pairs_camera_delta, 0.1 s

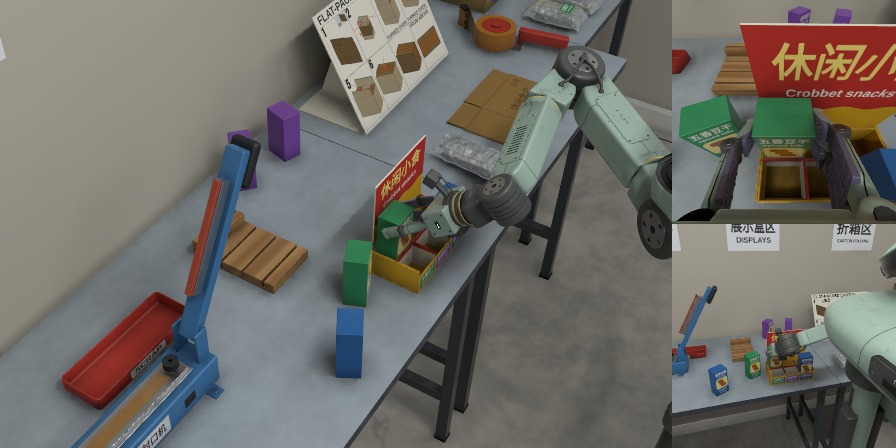R 122 -5 1735, -67 15 72, 54 -57 62, 59. Base. Camera 2098, 1 -74 -68

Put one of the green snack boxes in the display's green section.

position x=+0 y=+15 z=+14 grip=-2 | base forward=+0 left=+0 turn_left=+0.0
